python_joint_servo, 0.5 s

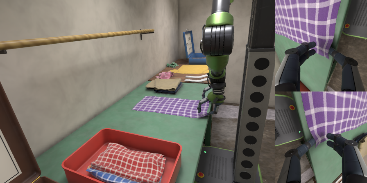R joints -89 -24 98 8 -74 87, 143 -21 31, 54 0 -84, 84 1 54, 28, tips 0 -23 145, 12 22 147, -12 22 147. L joints -89 -47 107 8 -60 85, 142 196 30, 54 0 -84, -84 0 -54, 28, tips 0 23 145, 12 -22 147, -12 -22 147. Torso joints 782. Base. Camera 41 1173 521, 45 -83 -33, -89 -45 -10
right.servo_j([-1.560, -0.423, 1.717, 0.133, -1.300, 1.519])
right.gripper.move(0.028)
right.move_thumb(0.000, -0.023, 0.145)
right.move_index(0.012, 0.022, 0.147)
right.move_middle(-0.012, 0.022, 0.147)
left.servo_j([-1.548, -0.825, 1.867, 0.145, -1.050, 1.481])
left.gripper.move(0.028)
left.move_thumb(0.000, 0.023, 0.145)
left.move_index(0.012, -0.022, 0.147)
left.move_middle(-0.012, -0.022, 0.147)
torso.move(0.782)
base.move(0.000, 0.000, 0.000)

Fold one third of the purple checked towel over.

right.servo_j([-1.571, -0.428, 1.745, 0.199, -1.325, 1.516])
left.servo_j([-1.634, -0.836, 1.896, 0.218, -1.060, 1.533])
left.move_thumb(0.000, 0.024, 0.146)
